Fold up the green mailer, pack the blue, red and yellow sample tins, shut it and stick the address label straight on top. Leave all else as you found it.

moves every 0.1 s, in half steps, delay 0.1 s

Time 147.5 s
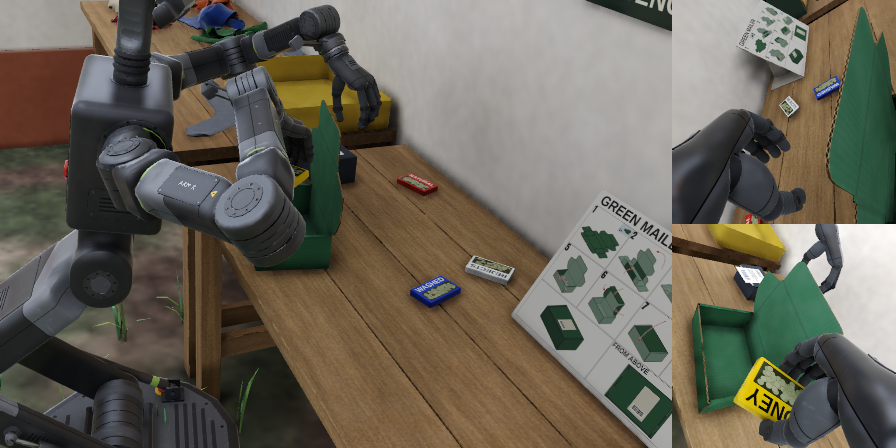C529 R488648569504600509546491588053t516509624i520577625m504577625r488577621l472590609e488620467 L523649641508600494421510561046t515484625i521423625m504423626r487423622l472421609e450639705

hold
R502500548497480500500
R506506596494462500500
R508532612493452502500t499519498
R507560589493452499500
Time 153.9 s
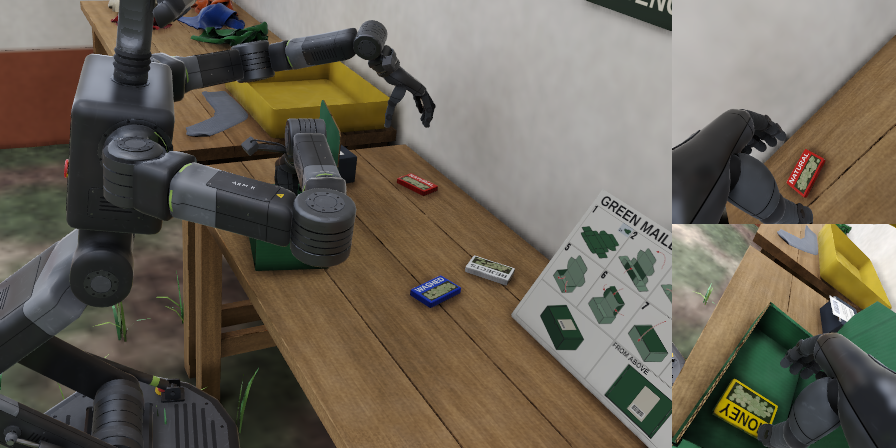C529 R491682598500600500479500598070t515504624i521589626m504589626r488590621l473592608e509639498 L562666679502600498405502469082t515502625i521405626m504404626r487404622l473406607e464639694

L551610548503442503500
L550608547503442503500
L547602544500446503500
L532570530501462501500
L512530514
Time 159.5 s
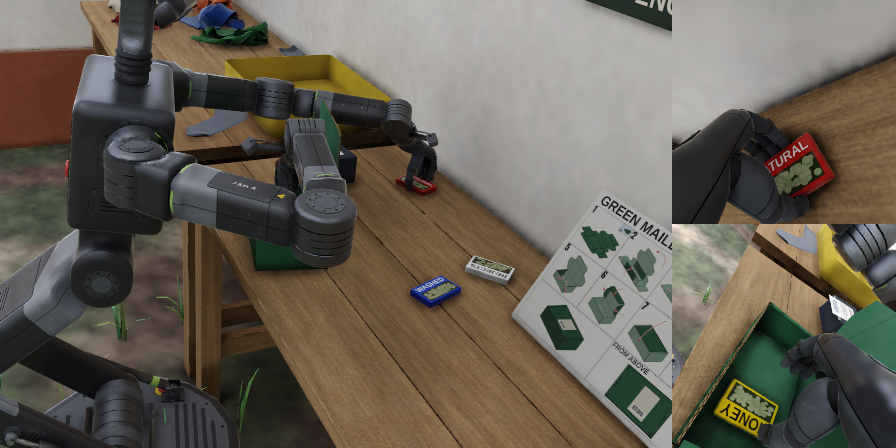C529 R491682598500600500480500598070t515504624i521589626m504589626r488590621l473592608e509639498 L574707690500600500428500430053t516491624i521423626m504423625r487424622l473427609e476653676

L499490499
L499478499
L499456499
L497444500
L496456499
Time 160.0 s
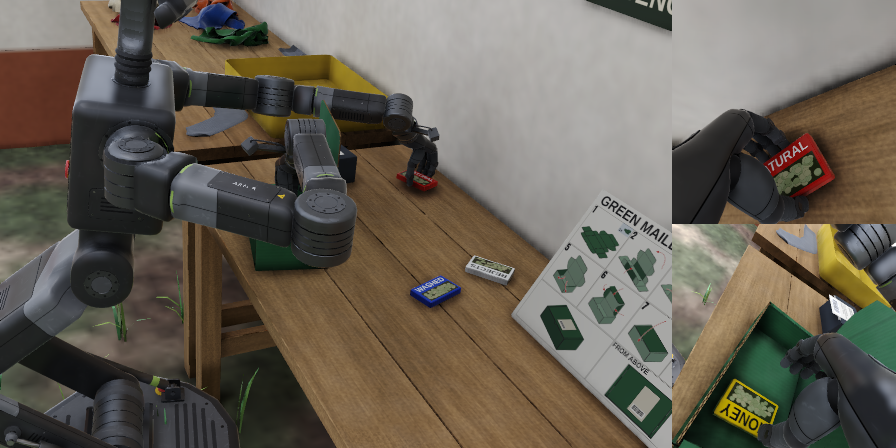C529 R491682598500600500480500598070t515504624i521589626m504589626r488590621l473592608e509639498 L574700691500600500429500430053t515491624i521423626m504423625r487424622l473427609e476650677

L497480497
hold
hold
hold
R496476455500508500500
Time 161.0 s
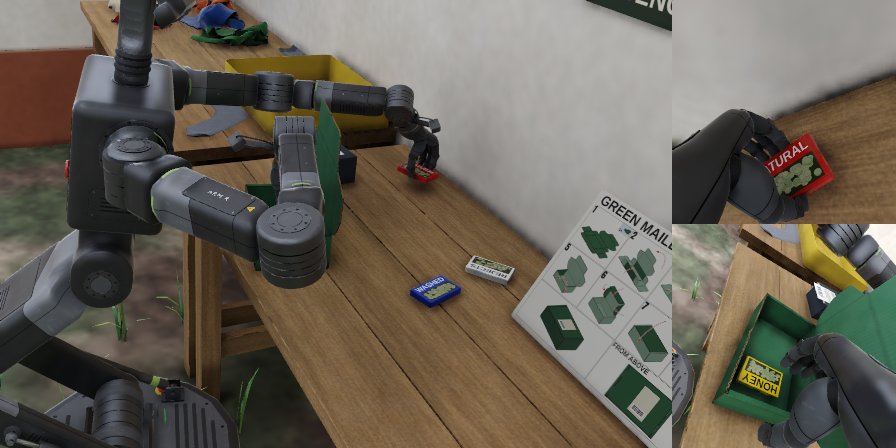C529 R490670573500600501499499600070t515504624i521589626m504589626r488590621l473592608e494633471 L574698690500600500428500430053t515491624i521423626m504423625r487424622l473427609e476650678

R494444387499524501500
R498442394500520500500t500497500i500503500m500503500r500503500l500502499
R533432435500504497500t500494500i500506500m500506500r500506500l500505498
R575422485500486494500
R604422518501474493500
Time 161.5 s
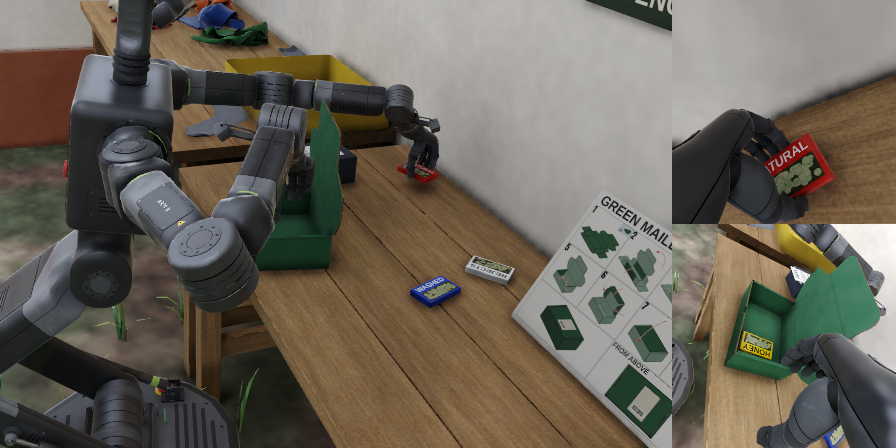C529 R496654553502600501507498600080t515500624i521594626m504594626r488595622l472596607e478630457 L574698690500600500428500430053t515491624i521423626m504423625r487424622l473427609e476649677

R610434523501472493500e568480556
R612450520501472493500e563482556
R617466519501472490500
R621484520502472489500
R627498523502472489500
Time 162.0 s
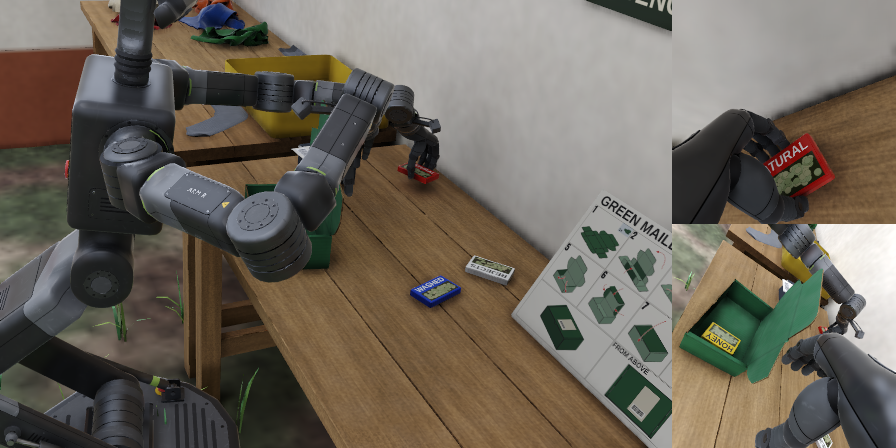C529 R529643559509599505480497598082t515498624i521595626m504595626r488596622l472597606e494627472 L574698690500600500429500430053t515491624i521423626m504423625r487424622l473427609e476650678

R624512520503472491500
R612528518503472491500e548506572
R595550515501472490500
R581570513502472489500
R567594511502472489500
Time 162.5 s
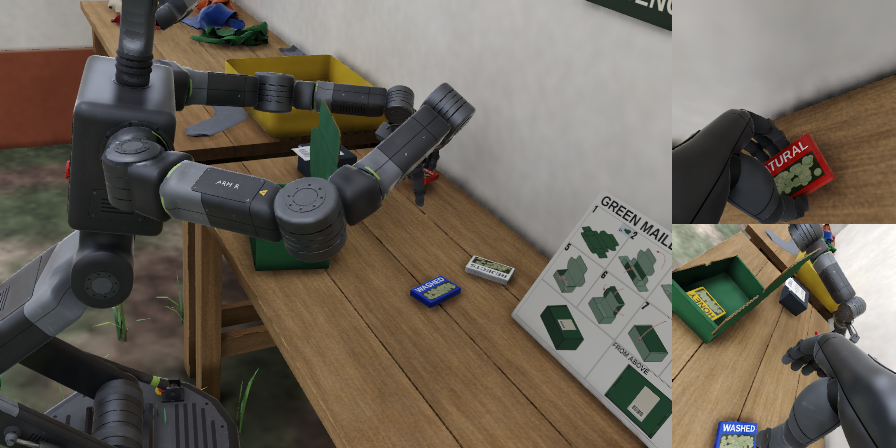C529 R555655564514599510456496590082t515498624i521595626m504595626r488596622l472597606e506631490 L574698690500600500429500430053t515491624i521423626m504423625r487424622l473427609e476650678

R558610508502474489500
R551620507501474490500e519548550
R550620508503472491500e517544560
R548620507503472491500e519542573
R546614507503474491500e515538583
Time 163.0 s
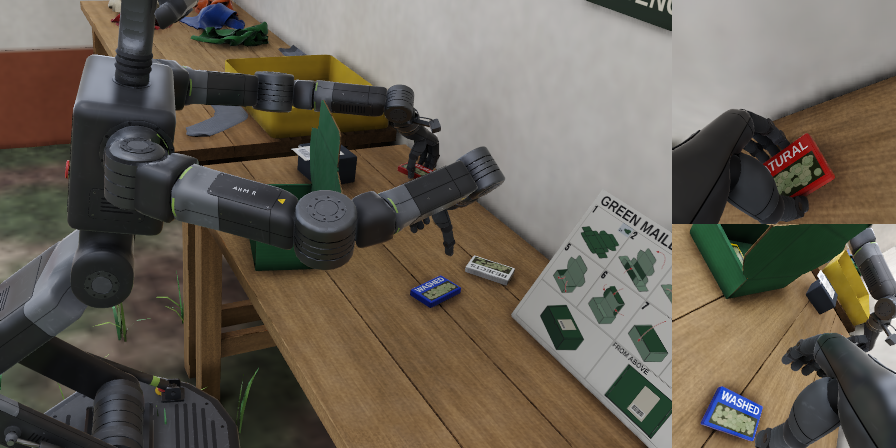C529 R568686566517597516436498577082t515498624i521595626m504595626r488596622l472597606e511643504 L574698690500600500428500430053t515491624i521423626m504423625r487424622l473427609e476650678

R528572505501482493500e508524562
R509526503
hold
hold
hold
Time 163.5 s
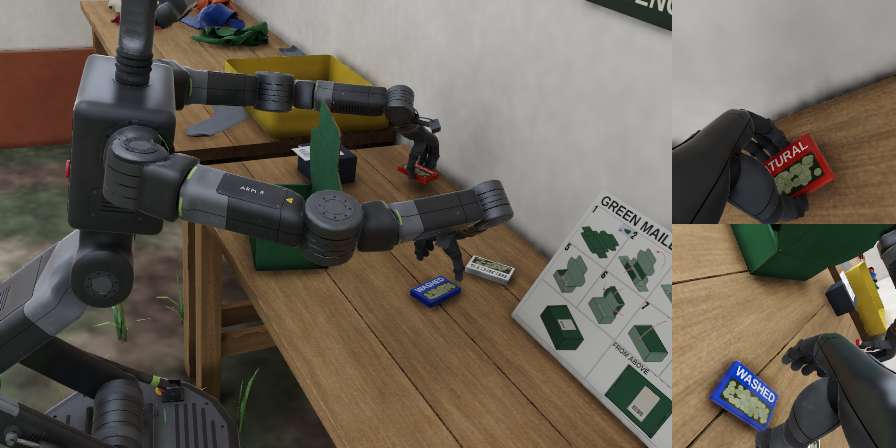C529 R571693566518597518432499573082t515498624i521595626m504595626r488596622l472597606e512646511 L574698690500600500429500430053t515491624i521423626m504423625r487424622l473427609e476650678

R497520497t500502500i500501500r500498500l500498501
R497542497500496497500t500507501i500498500m500499500
R494556497t500502500i500499500
R494552497500494497500t500503500r500498500l500498501
R494544497t500507500i500497500m500497499r500498500
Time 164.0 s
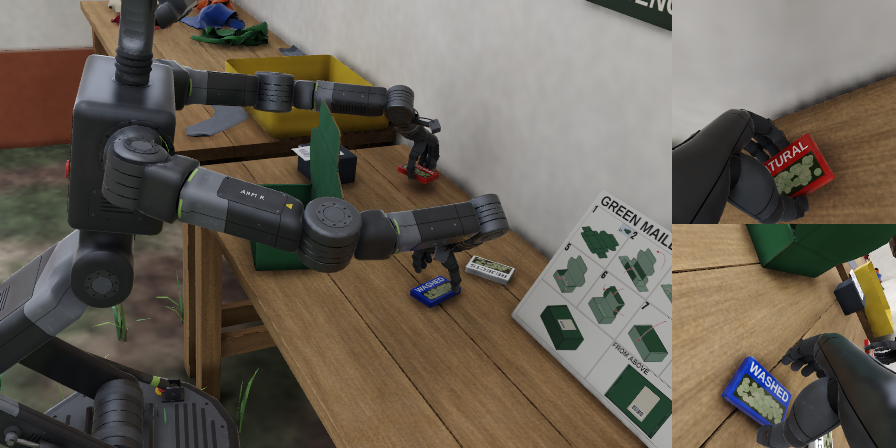C529 R571703566519596518430500571077t515502625i521594626m504594626r488593621l472594607e512651512 L574698690500600500428500430053t515491624i521423626m504423625r487424622l473427609e476650678

R497530500500498500500t500500499m500497500
R499514499t500505500m500498500
R499504499t500496500
hold
R496498499
hold
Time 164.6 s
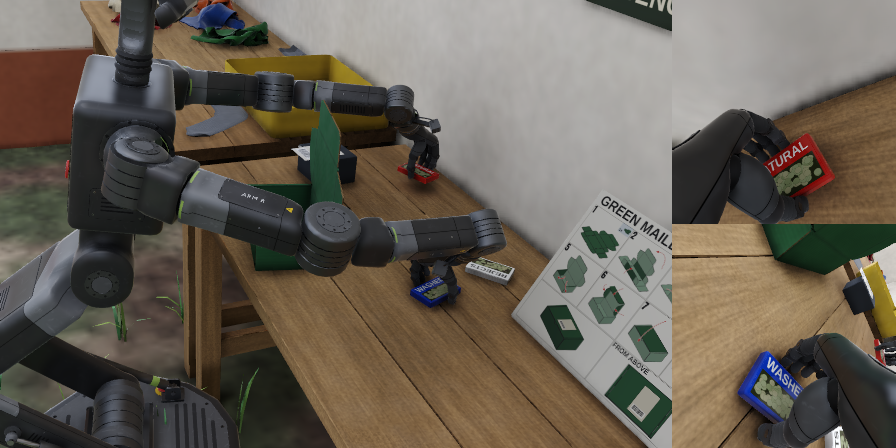C529 R571707566519597518429500571073t515503625i521591626m504592625r488592621l473593608e511652514 L574698690500600500428500430053t515491624i521423626m504423625r487424622l473427609e476650678

hold
R497498500
Rt500504500i501497500m500495500r500495500l500496501
hold
Ri500496500m500495500r500495500l500496501
Rt500503500i500496500m500495500r500495500l500494500
Rt500503500i500496500m500495500r500495500l500494500
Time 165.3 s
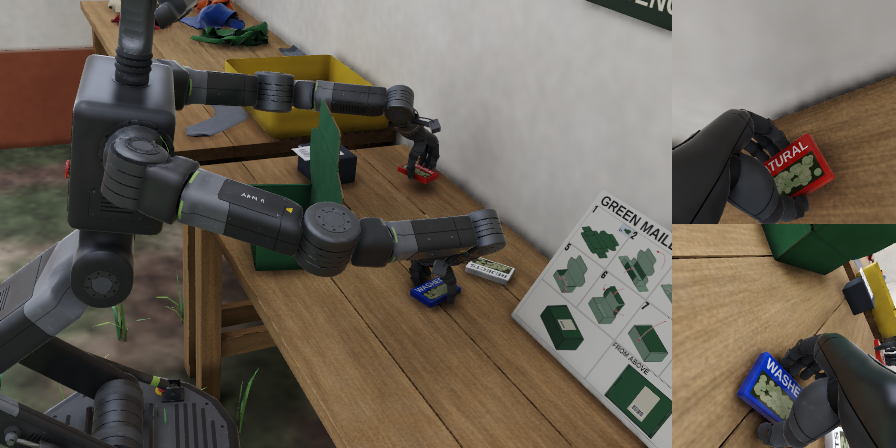C529 R571707566519597518429500571067t515506625i521589626m504586625r488587621l473589609e511652514 L574698690500600500428500430053t515491624i521423626m504423625r487424622l473427609e476650678

Rt500503500i500496500m500495500r500495500l500495500
Rt500504500i500495500m500495500r500495500l500495500
Rm500495500r500495500l500494500
Rt500504500i500495500m500495500r500495500
Rt500499500i500495500m500500499r500495500l500495500
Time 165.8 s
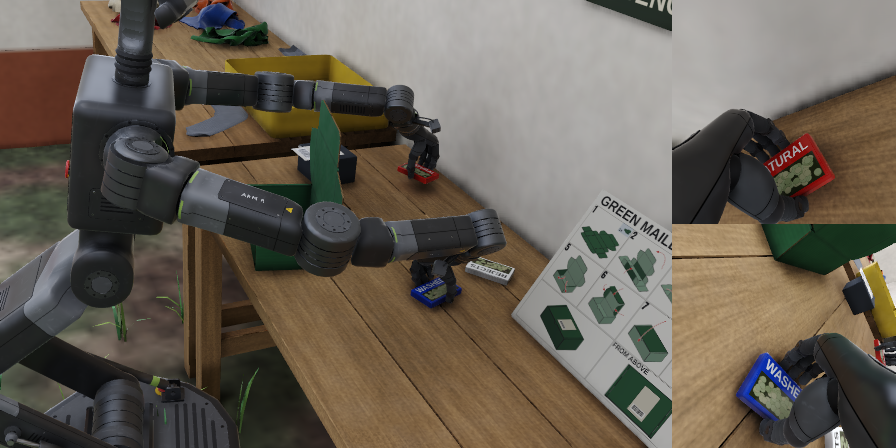C529 R571707566519597518429500571057t515510625i521584625m504580626r488579621l473578609e511652514 L574698690500600500428500430053t515491624i521423626m504423625r487424622l473427609e476650678

Ri500495500m500501500r500495500l500494500
Ri500495500r500495500
Ri500495500r500495500l500495500 Lt498481498i499510498m501506499r501503500
Ri500495500r500495500l500495500
Rt500503500i500499500m500499500r500502500l500505500
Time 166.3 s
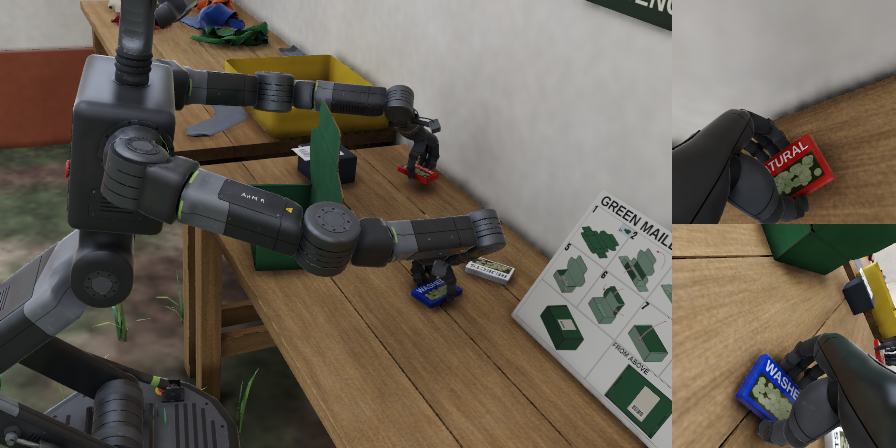C529 R571707566519597518429500571057t515508625i521579626m504581626r488572622l473571609e511652514 L574698690500600500428500430053t515491624i521423625m504423625r487423622l473427609e476650678

Rt500511499i500497499m500497499
Rt500518498i500494499m500495499
Rt501519498i500491499r500501500
Rt501518498i500488499m500493499r500498500l500499500
Ri500487499r500496500l500498500 Lt501481498
hold
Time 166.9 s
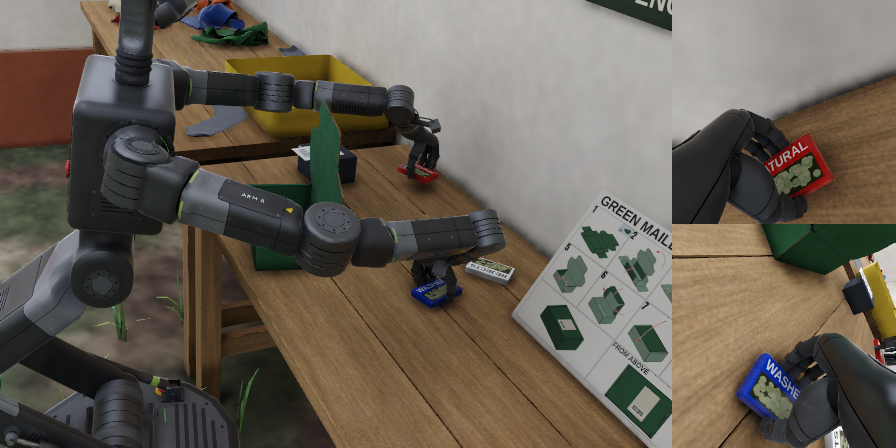C529 R571707566519596518429500571053t516511624i521579625m504579625r487573621l473575609e511652514 L574698690500600500428500430053t514491624i521423625m504423625r488423622l473427609e476650678

Rt500518498
hold
L497490500
R499490499 L499448499
R499478499 L499402499
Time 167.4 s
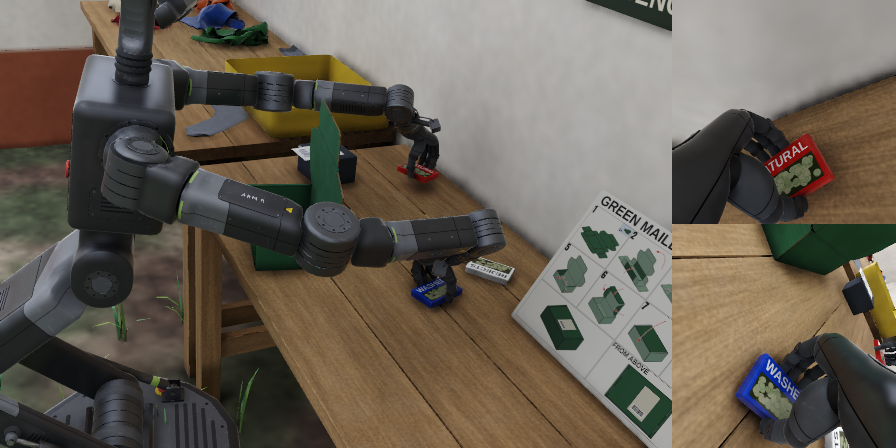C529 R571707566519597518429500571053t516511624i521579626m504578625r487573622l473575609e511652514 L574696690500600500429500430053t515491624i521423625m504423625r488423622l473427609e476648678

R497456497 L497372497e508436500
R493440496501504499500 L496380499e510436493
R477434489500518503500e491478439 L496420499
R456440480500532506500e480486404 L496468499
R441442472499542510500e467488389
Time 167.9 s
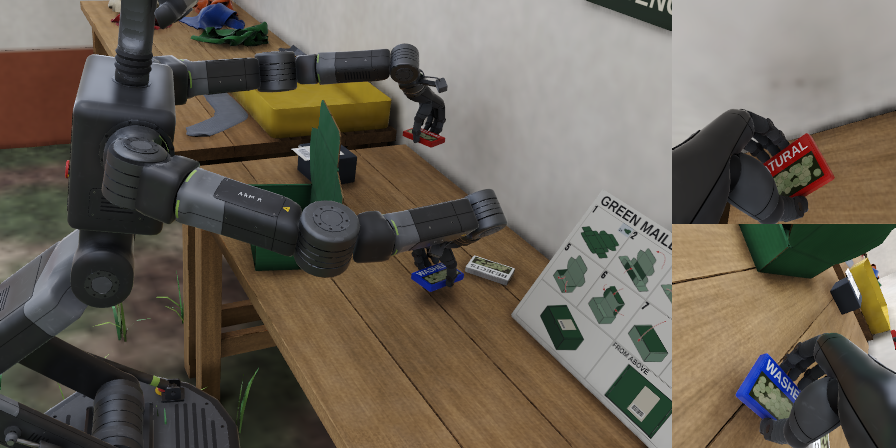C529 R566693563519597515440499580053t516511624i521579626m504578625r487572622l473575609e510648502 L574673690500600500429500430053t515491624i521423625m504423625r488423622l473427609e477637678

R433436470500546511500e458484392
R428434468500550511500e454480400
R425438468500552511500e449476405 L497498500
R422450466499552513500 Lt502481498
R421458464499550513500
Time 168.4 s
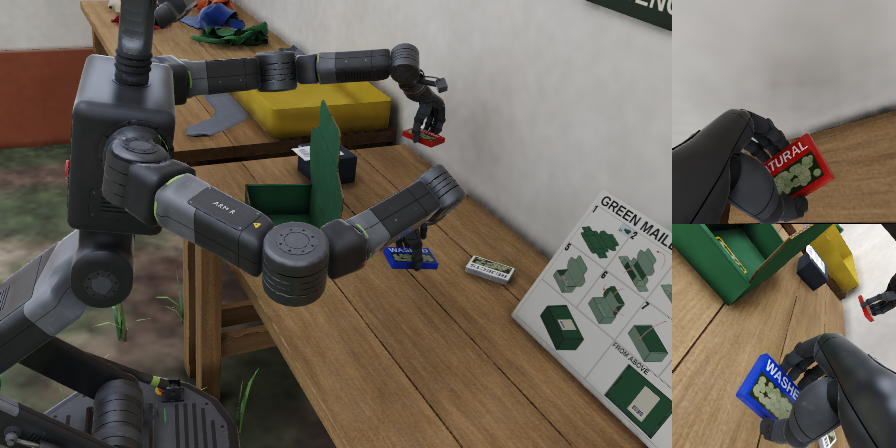C529 R550680555515599507476496597053t516511624i521579626m504578625r487572622l473575609e497643475 L574673690500600500429500430053t515491624i521423625m504423625r488423622l473427609e477637678

R417472463499550513500
R412484462499552513500
R410492459499552513500
R408494458500552511500
R408496458500550511500
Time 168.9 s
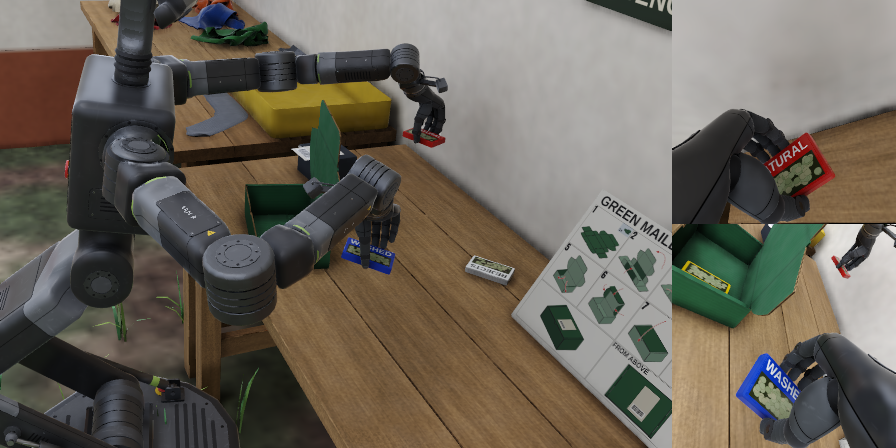C529 R526676544507600501526497597053t516511624i521579626m504578625r487572622l473575609e478639457 L574673690500600500429500430053t517491624i521423625m504423625r488424622l473427609e477637678

R408498458500550514500 Lt499481498
R427498467500540511500
R460498484499522507500t499519498r501497499
R489498498
hold
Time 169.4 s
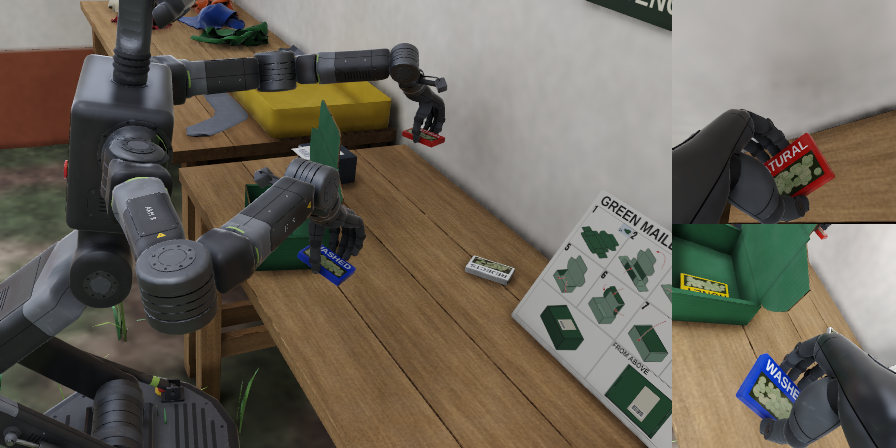C529 R514676538501600500547500588053t515510624i521578626m504578625r488573621l473575609e464637450 L574673690500600500429500430053t516491624i521423625m504423625r488424622l473427609e477637678

R501498501500500500500
hold
R497496500
hold
R496496502
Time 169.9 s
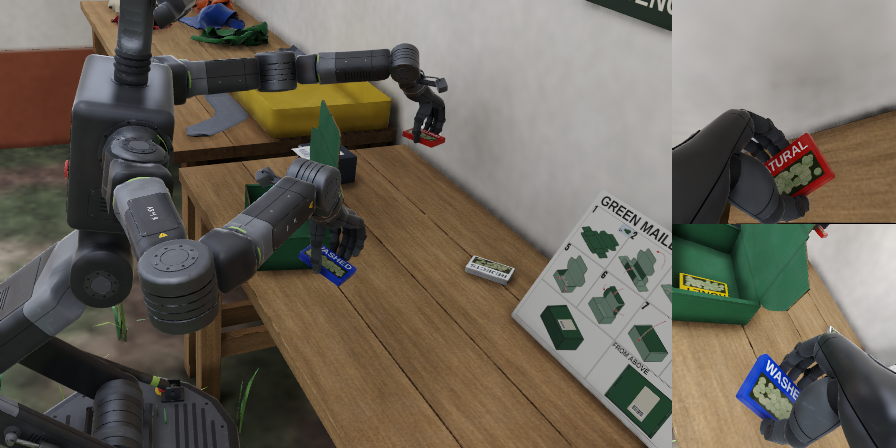C529 R514676538501600500547500588053t515510624i521578626m504578625r488573621l473575609e464637450 L574673690500600500429500430053t516491624i521423625m504423625r488424622l473427609e477637678

L497498503
R497498503
R497498503
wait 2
B499500500
B493502500
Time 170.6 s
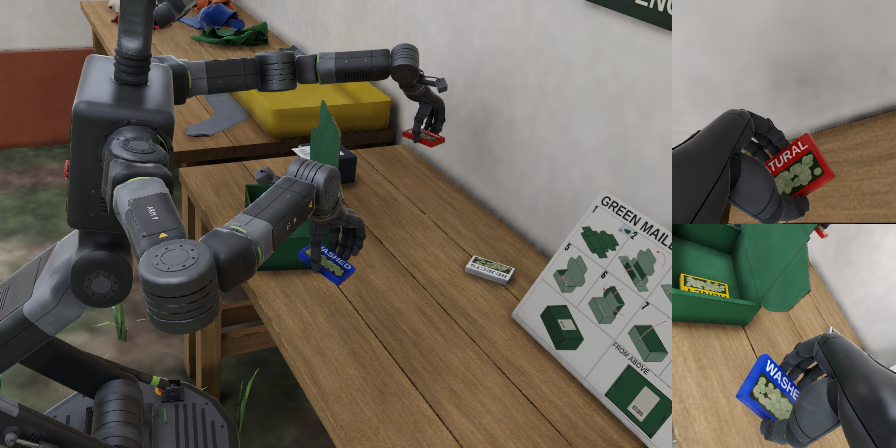C529 R514676538501600500547500588053t515510624i521578626m504578625r488573621l473575609e464637450 L574673690500600500429500430053t516491624i521423625m504423625r488424622l473427609e477637678

Lt498481498i500510499m500506498 B481506500
B466511500
Rt501520498i500489498 B454514500
B445517500
B440518499
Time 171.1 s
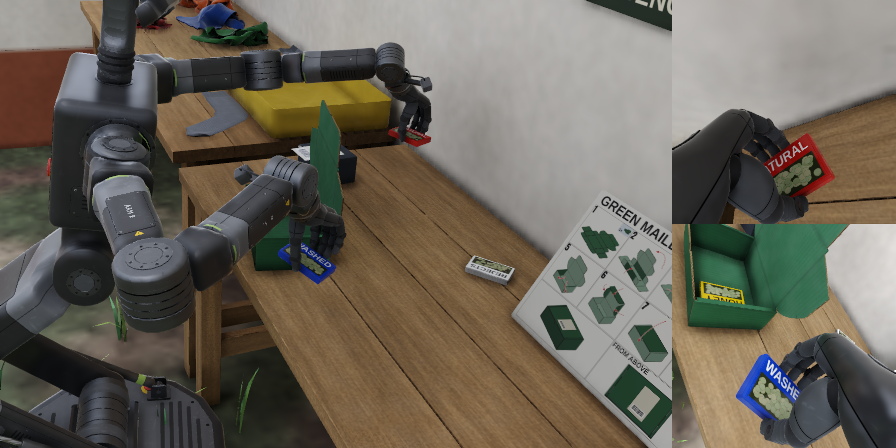C529 R495676540501600500547500588053t515510624i521578625m504578625r488572621l473575609e445636451 L555673692500600500429500430053t515491624i521423626m504423625r488424622l473427609e458637681

B439519499
B442518500
B449516500
B459512500
B471509500
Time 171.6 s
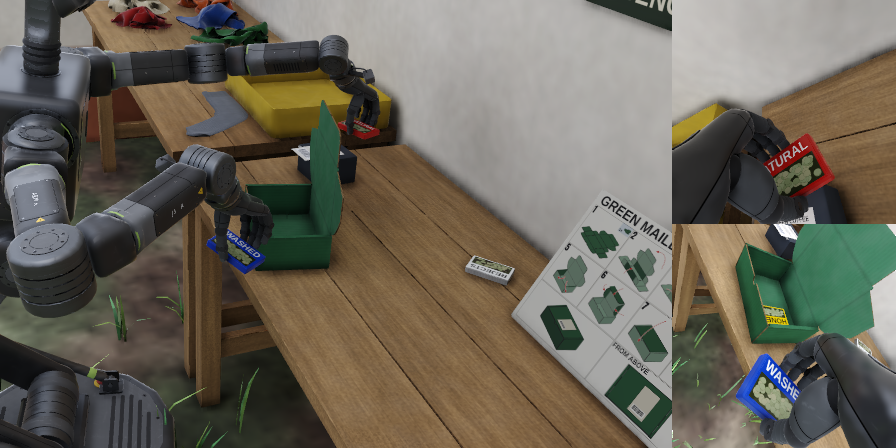C529 R465676542501600500547500588053t515510624i521578625m504578625r488572621l473575609e417637454 L526673694501600500428500430053t515491624i521423626m504423625r488424622l473427609e430637682

B486504500
hold
hold
hold
hold
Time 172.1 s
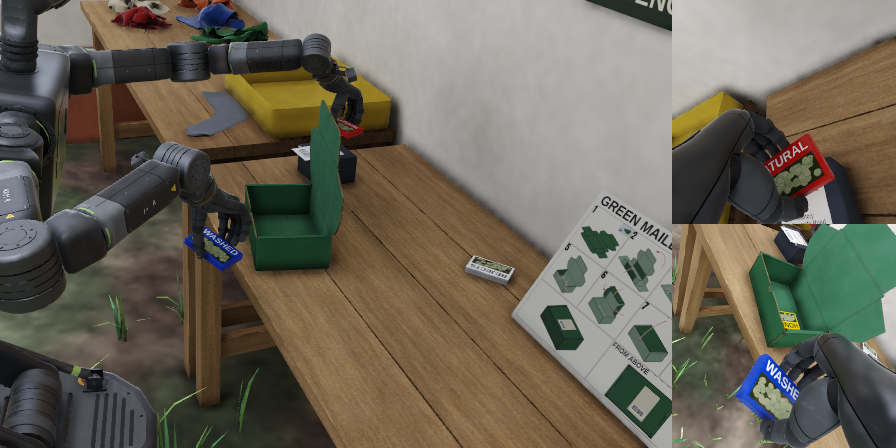C529 R463677542500600500547500588053t515510624i521578625m504578625r488572621l473575609e413637454 L523674694500600500428500430053t515491624i521423626m504423625r488424622l473427609e426637682

hold
Lt500481498
hold
hold
hold
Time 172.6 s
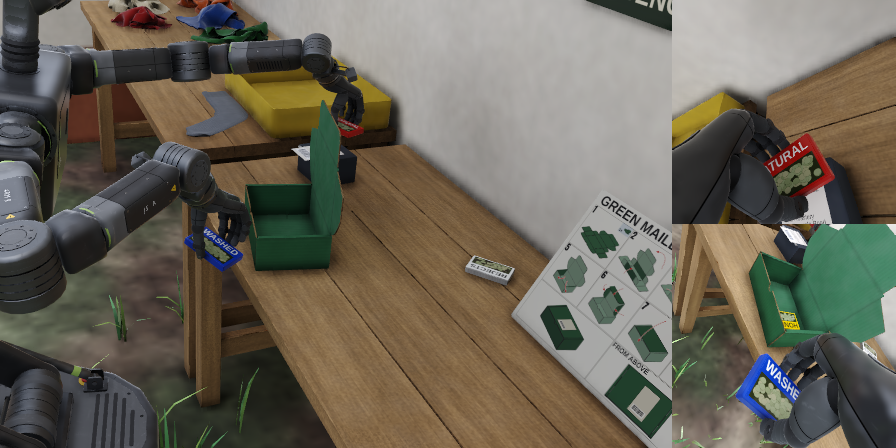C529 R462676542501600500547500588053t515510624i521578625m504578625r488572621l473575609e413637454 L523673694500600500428500430053t515491624i521423626m504423625r488424622l473427609e426637682

hold
L484454474500520500500
L470410447500540500500
L462380432501550499500
L461386431500550500500
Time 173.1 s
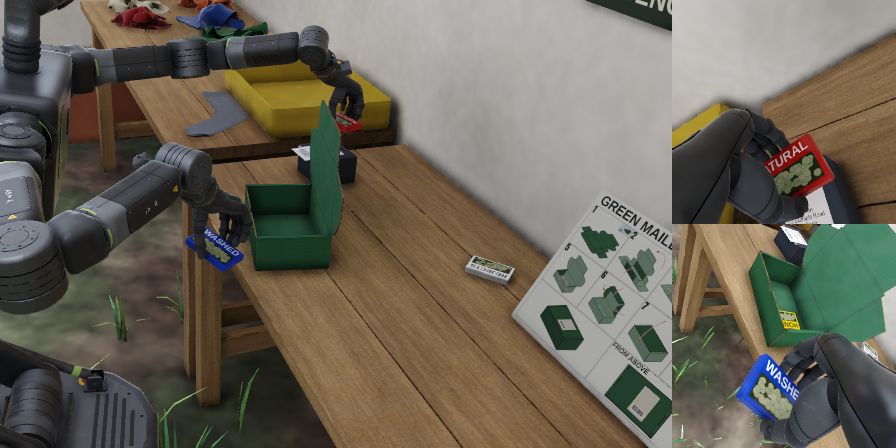C529 R462676542500600500547500588053t515510624i521578625m504578625r488572621l473575609e413637454 L519663688500600500417500444053t515491624i521423626m504423625r488424622l473427609e422633687

L464388430500552500500
L464388430499552501500e492452503
L462396426499552501500e494452497
L459404421500552500500
L453424412500552500500t501481498m500506499r500503500
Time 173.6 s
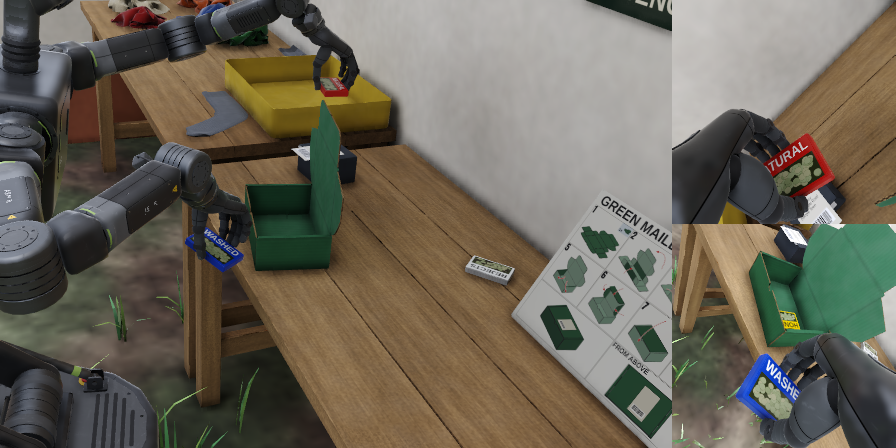C529 R462676542501600500547500588053t515510624i521578625m504578625r488572621l473575609e413637454 L510634667500600500401500489053t515491624i521423626m504423625r488424622l473427609e420623689

L450444404500552500500
Rt502520498m501495499r499498500 L447468396499550501500
L444484387499550501500
L440496383499550501500
L441502384499550499500e512510487
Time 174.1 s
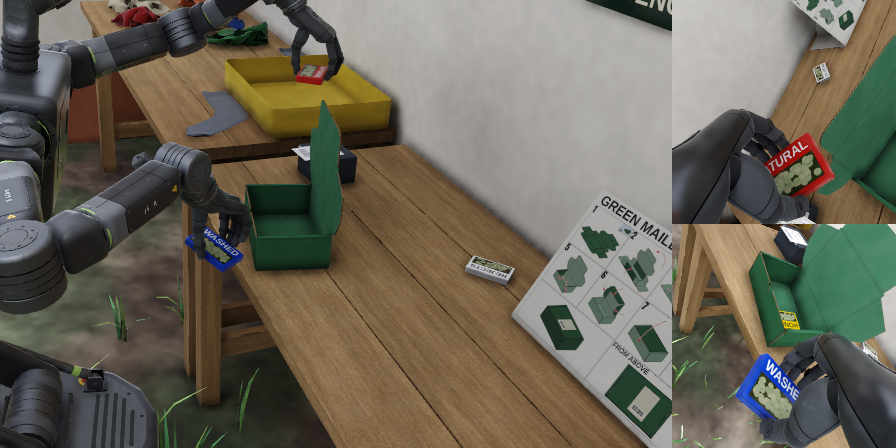C529 R462676542500600500547500588053t516510624i521578625m505578625r487572622l473575609e413637454 L498626643500600501404500529053t516491624i521423626m504423625r488424622l473427609e422622686

L447516398497550500500
L455536417499550501500
Rt500519498r501497499 L467562439499550501500
L477586457500550500500
L488608481499550501500
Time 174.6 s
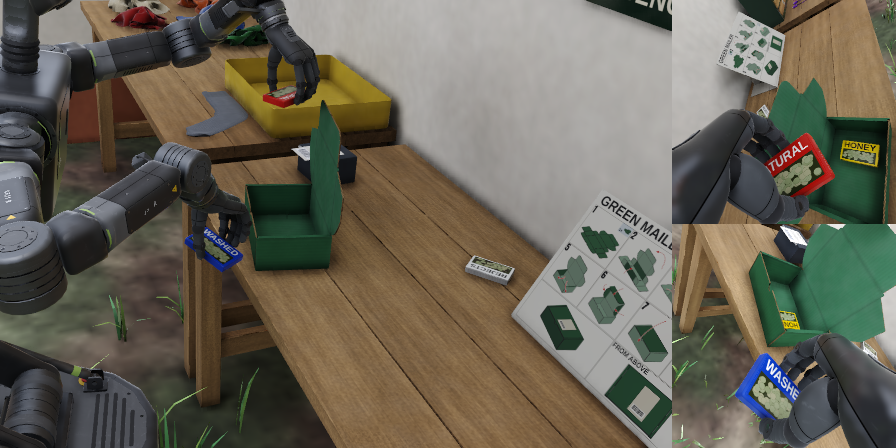C529 R462676542501600500547500588053t516510624i521578625m505578625r488572621l473575609e413637454 L487638620500600501429500571053t516491624i521423626m504423625r488424622l473427609e425632684

L494622495499550501500
L499630501499550501500
L499634501499552499500e490574499
L497634500499552499500
L497624503500548497500
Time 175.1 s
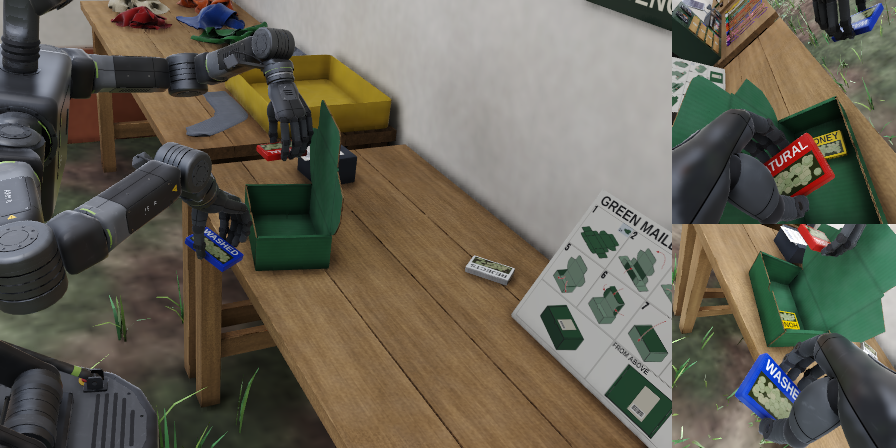C529 R462676542501600500547500588053t516510624i521578625m505578625r488572621l473575609e413637454 L486667619500600500463500593053t516491624i521423626m504423625r488424622l473427609e423651684

L497578500500530500500
L499530501500512500500
hold
hold
hold
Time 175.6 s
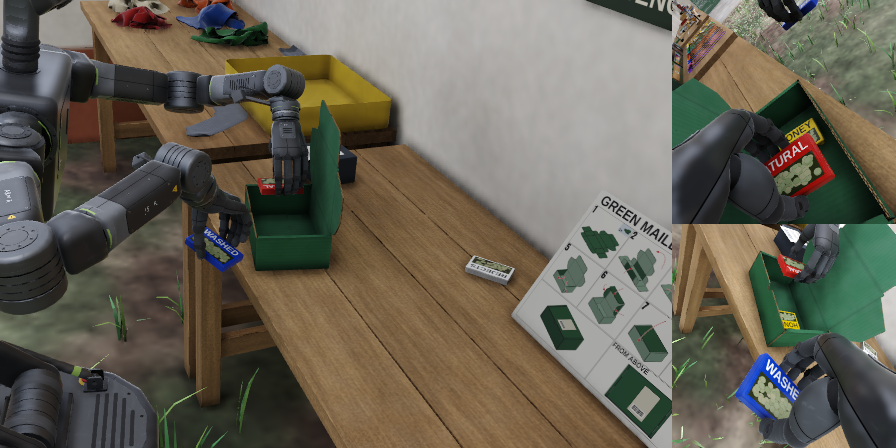C529 R462676542501600500547500588053t516510624i521578625m505578625r488572621l473575609e413637454 L486681619500600500480500598053t516491624i521423626m504423625r488424622l473427609e423657682

hold
hold
L500498503
hold
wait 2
L496526502
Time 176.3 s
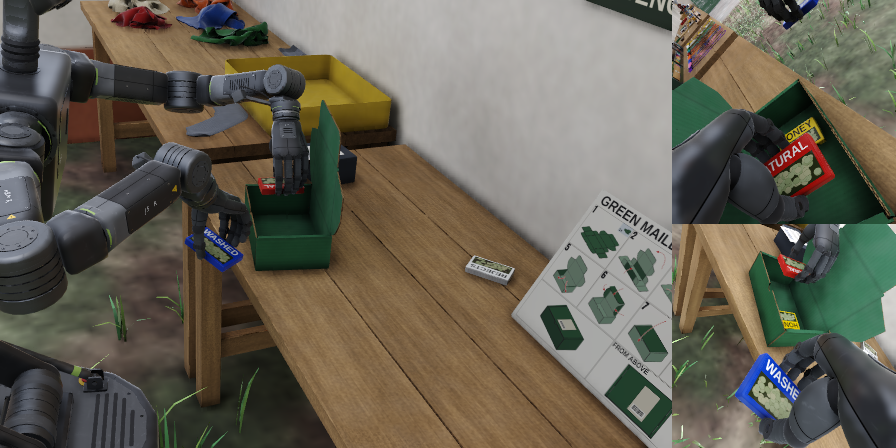C529 R462676542501600500547500588053t516510624i521578625m505578625r488572621l473575609e413637454 L487681619500600500480500598053t516491624i521423626m504423625r488424622l473427609e423657682

Rt499520498 L496556502
L497576503
L499574501501500499500t499481498i500510499
L497574503
L496570502
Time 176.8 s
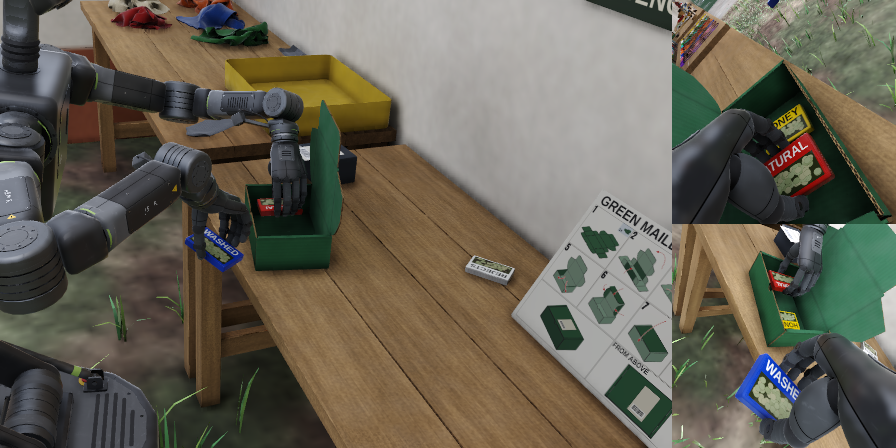C529 R462676542501600500547500588053t516510625i521578625m505578625r488572621l473574609e413637454 L486698619500600501480500598053t516491624i521423626m504423625r488424622l473427609e420665682

L497550503e492518500
L497526500
L499508501
L499504501
L499500501
